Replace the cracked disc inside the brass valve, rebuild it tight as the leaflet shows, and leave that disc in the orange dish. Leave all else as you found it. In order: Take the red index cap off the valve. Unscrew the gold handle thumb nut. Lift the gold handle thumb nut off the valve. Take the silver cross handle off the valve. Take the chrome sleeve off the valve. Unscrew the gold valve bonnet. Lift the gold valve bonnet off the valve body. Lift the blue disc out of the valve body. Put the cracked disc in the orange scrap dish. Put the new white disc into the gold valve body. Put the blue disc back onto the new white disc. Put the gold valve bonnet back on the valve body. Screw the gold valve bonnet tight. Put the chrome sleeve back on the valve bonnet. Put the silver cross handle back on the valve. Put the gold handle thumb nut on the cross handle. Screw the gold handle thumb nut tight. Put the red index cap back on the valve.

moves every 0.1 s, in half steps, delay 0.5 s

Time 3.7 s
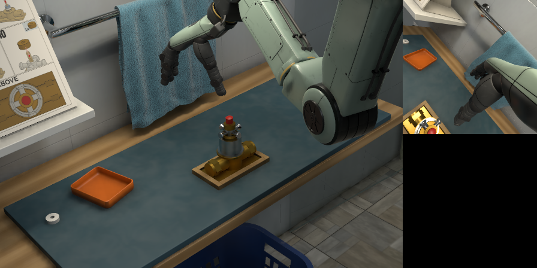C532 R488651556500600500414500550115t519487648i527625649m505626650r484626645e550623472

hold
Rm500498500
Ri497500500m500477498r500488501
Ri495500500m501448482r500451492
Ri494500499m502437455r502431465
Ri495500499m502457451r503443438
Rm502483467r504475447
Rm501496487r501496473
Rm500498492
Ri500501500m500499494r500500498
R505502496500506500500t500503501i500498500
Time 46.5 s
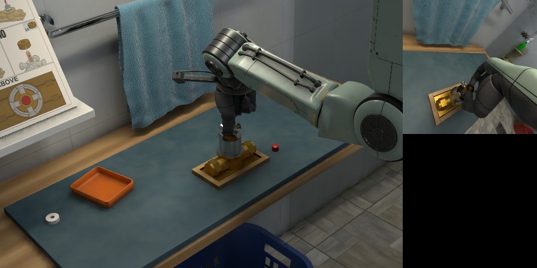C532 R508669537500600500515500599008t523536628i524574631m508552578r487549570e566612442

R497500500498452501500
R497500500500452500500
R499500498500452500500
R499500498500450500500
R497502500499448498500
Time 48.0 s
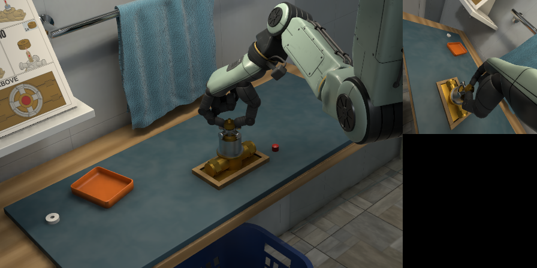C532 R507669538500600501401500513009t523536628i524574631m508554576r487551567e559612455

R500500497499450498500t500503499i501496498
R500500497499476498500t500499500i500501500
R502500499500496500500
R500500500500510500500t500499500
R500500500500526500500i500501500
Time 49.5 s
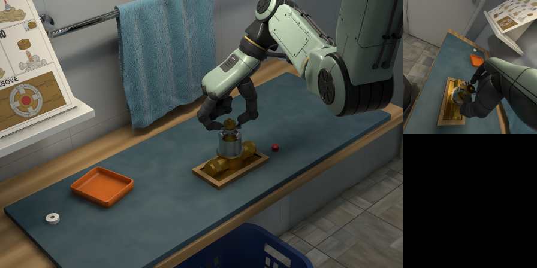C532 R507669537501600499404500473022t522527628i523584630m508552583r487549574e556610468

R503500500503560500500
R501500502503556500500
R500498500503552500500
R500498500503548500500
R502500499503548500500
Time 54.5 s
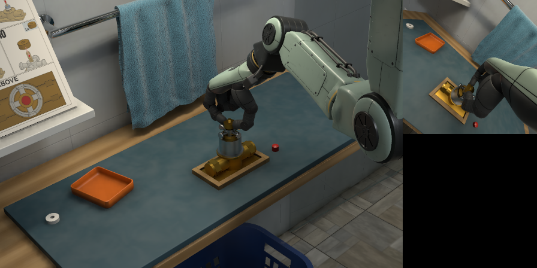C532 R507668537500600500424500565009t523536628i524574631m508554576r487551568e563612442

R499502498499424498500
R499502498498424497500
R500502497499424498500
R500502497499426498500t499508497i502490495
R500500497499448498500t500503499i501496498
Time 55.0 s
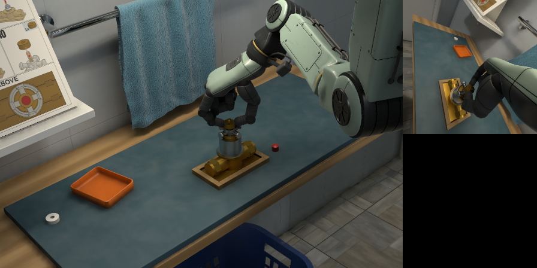C532 R506668538500600501400500500009t523536628i524574631m508554576r487551568e558611459

R502500499499474498500t501500500i500500501
R502500499500494500500t501499500i500501500
R500500500500508500500t500499500
R500502500500524500500t500498500i500501499
R498500501502538499500t500497500i500502500
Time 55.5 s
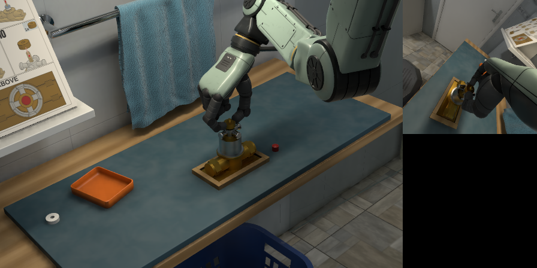C532 R506668537500600500426500433009t523536628i524574631m508554576r487551568e551607479

R501500502502554499500t500493500i499507499m500499503r500499502
R501500502501566502500t500492501i499507499m500499507r500499506
R503500500501572502500t499497500i499504500m500500507r500497508
R504500502501574502500t500502500i500501500m500500507r500498508
R501500502501574502500m500499506r500499505
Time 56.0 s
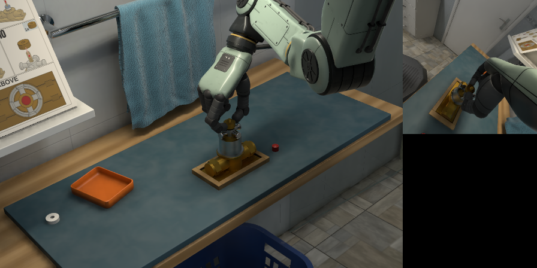C532 R506669537500600499428500431012t523534629i524576631m508554576r487551568e550606480

R501500502502574499500t500502500m500499505r500500503
R503500500502572499500r500500502
R502500499503572500500
R502500499503566500500
R502498499503560500500
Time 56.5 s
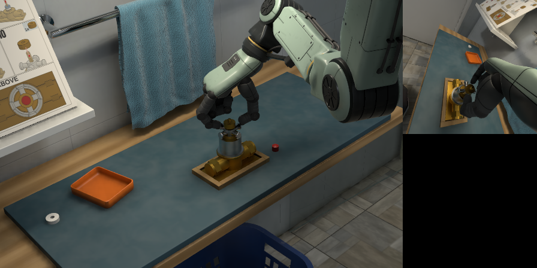C532 R507669537500600499401500486022t522528629i523583631m508553584r487548576e557611464

R502498499503556500500
R502500499503552500500
R500500500503550500500
R500500500502548499500
R502500499502546499500
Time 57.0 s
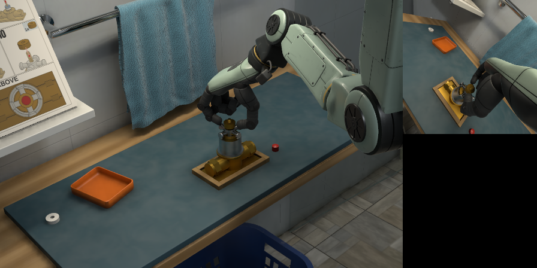C532 R507669537500600499414501551019t522530629i523583630m508552589r487548580e562612445

R502500499502546499500
R499500498500548500500
R499500498500548500500
R502500499500550500500
R502500499500552500500
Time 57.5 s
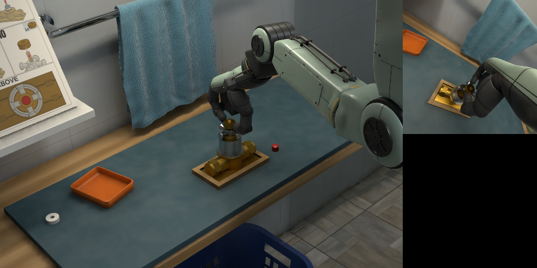C532 R508669537500600499446501584019t522530629i523583630m508552589r487548580e566611437

R499500498500556500500
R498500497499560498500
R499500498499566498500
R499500498499572498500
R498500497499574498500t500504500i500496500
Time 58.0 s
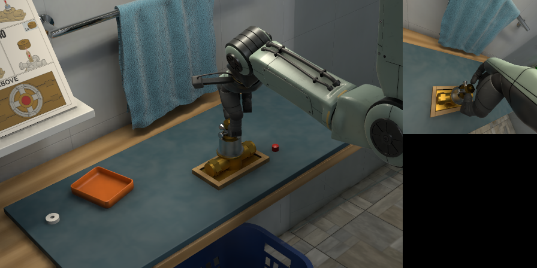C532 R508669537500600500494500600019t522530629i523583630m508552589r487548580e567612439

R498502497497572500500i501495500
R499500498497558500500i501495500
R497500500497538500500t500502499i501495500
R499500498497520500500t500497499i500495500
R500500500499508498500t500497500i500495500
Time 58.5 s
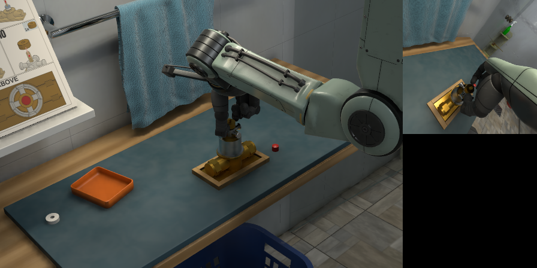C532 R508668536499600501552500585019t522530629i523583630m508552589r487548580e559612449

Rt500502500i500498499r500500499
Rt501508498i501495497m500500497r500500497
Rt501510497i502493496m500500496r500500496
R500500500500486500500m500500496r500500496
R501500502500466500500t500509497i501491496m500500496r500500497
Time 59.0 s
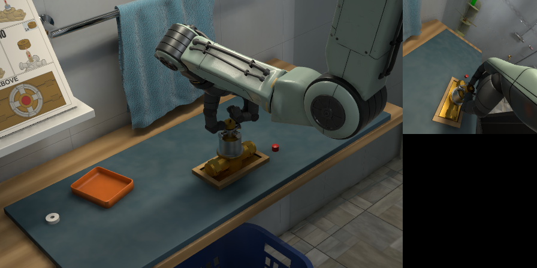C532 R508669536499600501584500554012t522533629i524577630m508552589r487548580e549611458

R501500502500446500500i501491497m500500496r500500497
R501498502500432500500t501505498i501494498m500500496r500501497
R501500502500428500500t501506498i501492498m500500496r500501497
R500500503500428500500t501507497i501491496m500500496r500501497
R500500503501432502500t501509496i502490495r500501497
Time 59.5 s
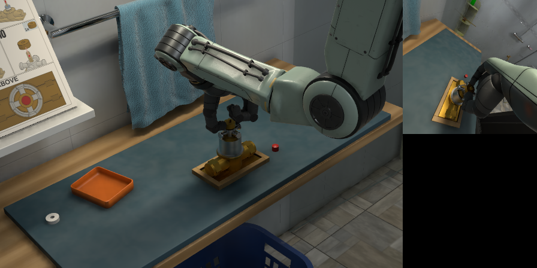C532 R508669536500600500583500556009t522535628i524574630m508552585r487548576e549611458

R500500503501436502500t501510496i502489495m500501498r500501497
R500500503501440502500m500501498r500501498
R498500501501446502500m500502498r500502499
R500500500501450502500m500501499
R500500500500452500500
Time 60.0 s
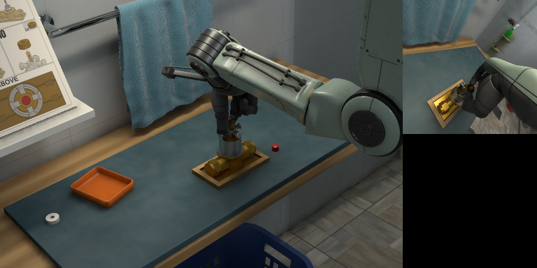C532 R508668536501600499535500594009t522535629i524575631m508552579r487550571e562612446

R498500501500454500500
R498500501498454501500
R500500500498452501500
R500500500500452500500
R498500501500450500500
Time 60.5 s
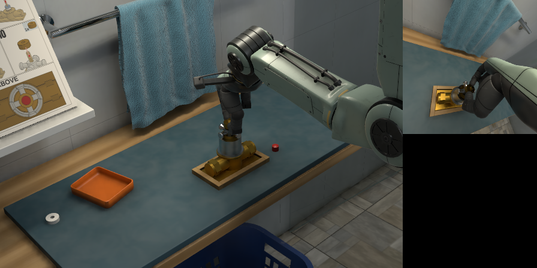C532 R508669537500600500480500598010t522536629i524574630m508554575r487552568e568611438

R500500500500450500500
R500500500500446500500
R498500501500442500500
R497500500499438498500
R497500500499432498500
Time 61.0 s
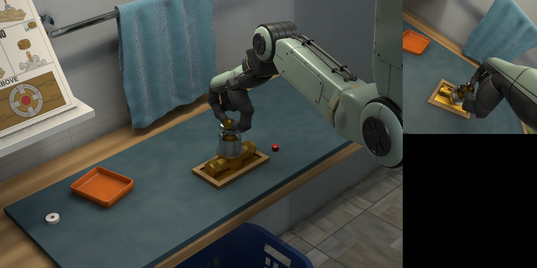C532 R507668537500600500439500579009t522536629i524574630m508554575r487552568e565612438

R497500500499426498500
R499500498499424498500
R499500498499424498500
R499500498497426500500
R499500498497424500500
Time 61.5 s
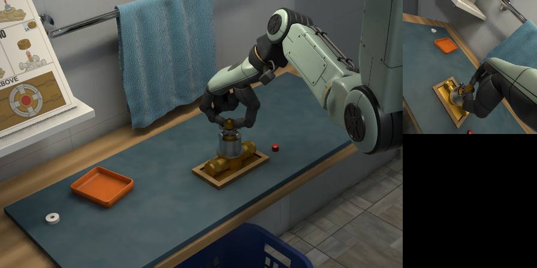C532 R507668537500600500407500536009t522536629i524574630m508554575r487552568e561612448

R499500498499424498500
R499500498500434500500t501506497i501493497
R499500498500458500500t500501499i500498499
R500500500499482498500t500499500i500501500
R500500500499500498500
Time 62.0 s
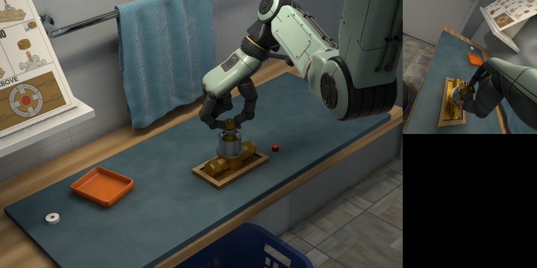C532 R506668537500600500406500466009t522536629i524574630m508554575r487552568e555610469

R500500500502514499500t500499500
R500500500502528499500t500499500i500501500
R500500500500544500500t500496501i500503500
R503500500500560500500t500493500i499508500m500499505r500498504
R504500502501570502500i499506500m500498509r500497508
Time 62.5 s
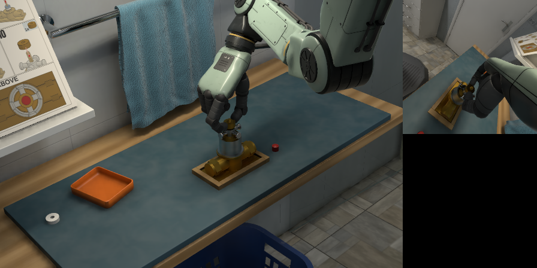C532 R506668537500600500434500425011t522535629i523576631m508554575r487552568e549605482

R503500500501574502500t500499500m500498509r500497508
R503500500501574502500m500500507r500499506
R503500500503574500500m500500505r500500504
R503500500502574499500r500500503
R502500499500572500500
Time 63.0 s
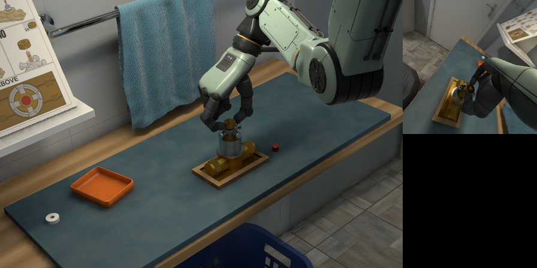C532 R506668537501600500413501451018t522530629i523580631m508554577r487551569e553608474

R502500499503568500500
R503500500503564500500
R502500499503560500500m500501501
R502500499503554500500
R502500499503550500500
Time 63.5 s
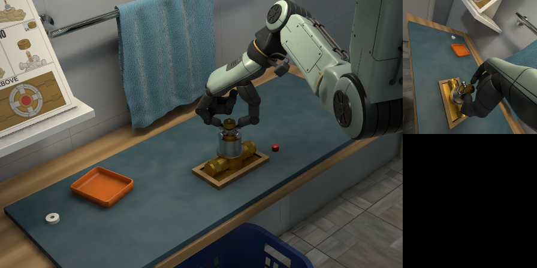C532 R507668537501600499401501513020t522529629i523583631m508552588r487549578e559612454

R500500500502548499500
R502500499502548499500
R502500499502548499500
R499500498500546500500
R499500498500546500500
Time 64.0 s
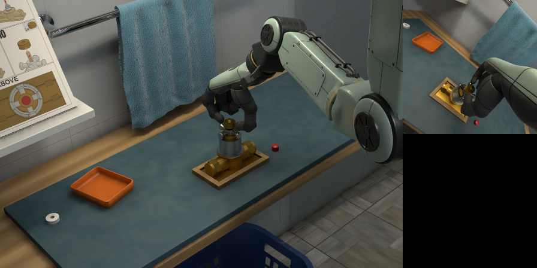C532 R507668537500600499430501572020t522529629i523583631m508553590r487549579e564612440

R502500499502548499500
R502500499502550499500
R499500498500554500500
R499500498500558500500
R499500498499564498500
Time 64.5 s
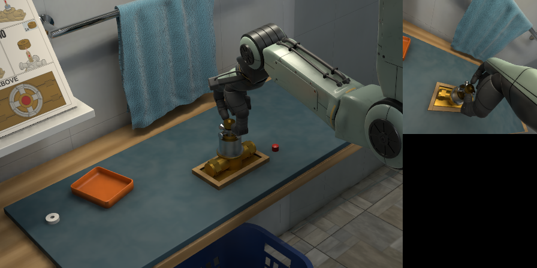C532 R508668537500600499470501595020t522529629i523583631m508553590r487549579e567611437

R498500497497568500500
R498500497498572501500t500502500i500498500
R499500498499574498500t501505500i501495500
R499500498498568497500i501495500
R499500498497550500500t500503499i500495500
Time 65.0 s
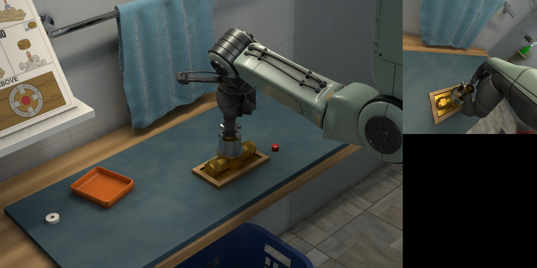C532 R508668537500600500514500599020t522529629i523583631m508553590r487549579e565612443

R499500498497532500500t500500499i500495500
Rt500496500i501495500
R500500500497504500500i501495500
Rt500502500i500498499
Rt501508498i501495497m500500497r500500497
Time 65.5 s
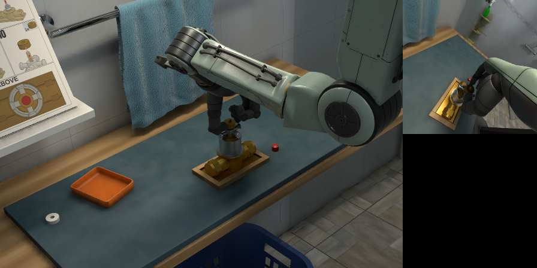C532 R508668536500600501577499564014t522533629i523579631m508553590r487549579e552611455

Rt501512496i502491495m500499496r500500496
R499500498500494500500t501510496m500500496
R500500500500478500500t501510496i502489495m500500496r500500497
R498500501500458500500m500500496r500500497
R500500503500440500500m500500496r500500497
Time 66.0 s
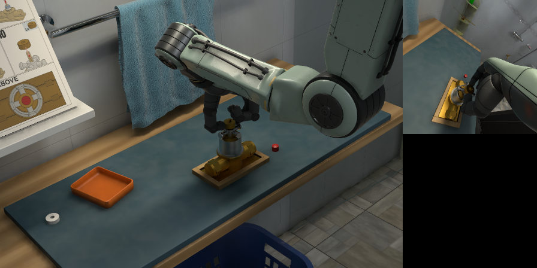C532 R508668536500600500586500552013t522531629i524574631m508553590r487549579e548611459

R500500503501428502500m500500496r500501497
R500500503501426502500
R500500503501428502500m500500497r500501497
R498500501501434502500m500500497r500501497
R498500501501440502500
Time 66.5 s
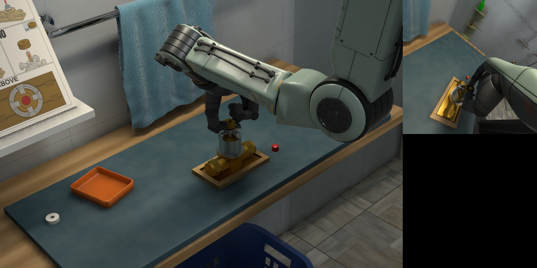C532 R508668536500600500575500566008t523536628i524574631m508553583r487549574e552611455

R498502501500444500500m500501498r500501498
R498502501500448500500
R498500501501452502500
R497502500500454500500
R497502500500454500500
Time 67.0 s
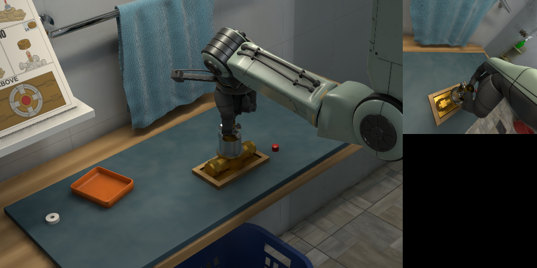C532 R508668537500600500517500598008t523536628i524574631m508553578r487550569e565612443

R500500500498454501500
R500502500498454501500
R498502501500452500500
R499500498500450500500
R499502498500448500500
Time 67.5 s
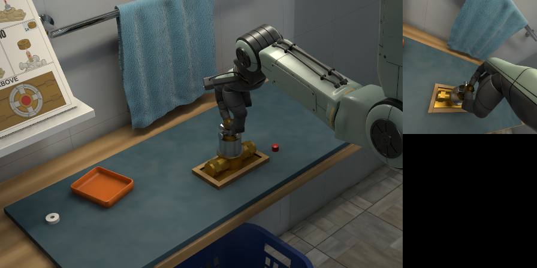C532 R508668537500600500472500596009t523536628i525574631m508554576r487551567e567611437

R497502500499444498500
R499502498499440498500
R499502498500434500500
R499502498500428500500
R499502498499424498500
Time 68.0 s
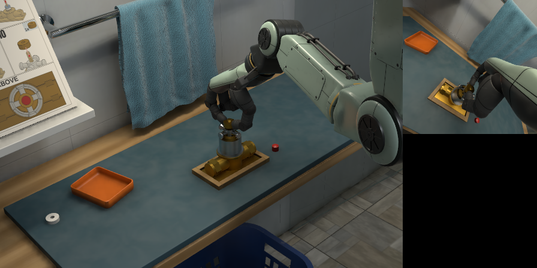C532 R507668537500600500429500570008t523536628i525574631m508554576r487551567e564612440

R499502498499424498500
R499500498499424498500
R499498498499424498500
R499496498499424498500
R500494497499424498500
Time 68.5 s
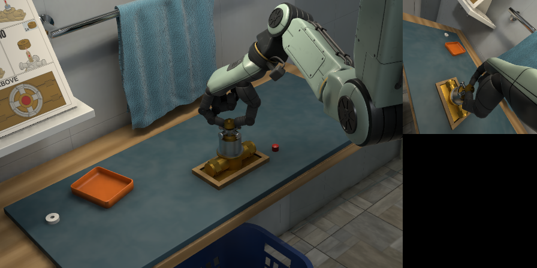C532 R507668538500600501403500524008t522537628i525574631m508554576r487551567e559612454

R500492497499438498500
R500494500500470500500t502508497i502487493r500501500
hold
R502498499500500500500
hold
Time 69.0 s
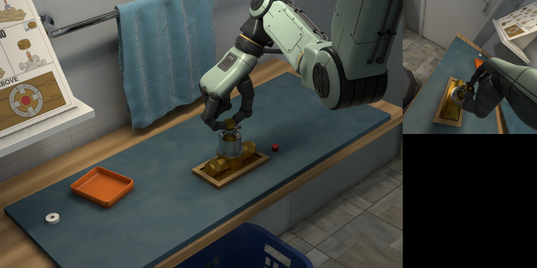C532 R506668537500600501412500452008t522536628i525574631m508554576r487551567e553608475

R500496500499506498500
R500488500500516500500
R503480500500524500500
R503474500500530500500
R502476503500530500500
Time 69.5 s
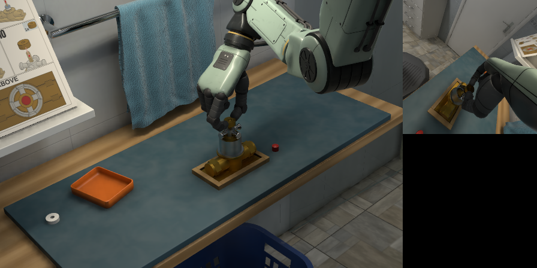C532 R506667537500600501435500424008t523536628i525574631m508554576r487552567e549605482

R503482508501524502500
R504492515500524500500
R506502526500536500500
R510514535500546500500
R512522541500552500500
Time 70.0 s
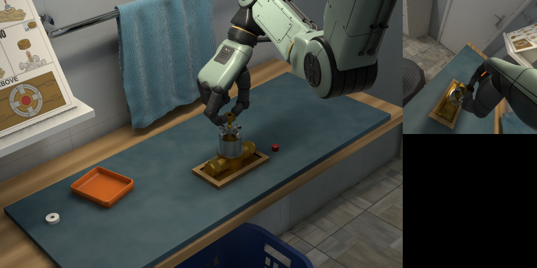C532 R506663537501600500423500436008t523536628i525574631m508554576r487552567e551607479

R514528543501556502500
R514532543503558500500
R514534543503558500500
R514536543503556500500
R515538542502556499500
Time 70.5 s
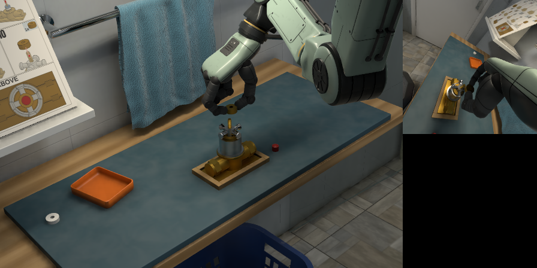C532 R508662543501600500407500464009t524536628i525574631m508554576r487552567e554608475

R514540540502556499500
R511542540503554500500
R513546538504554499500
R511552537504552499500
R510556533503546500500
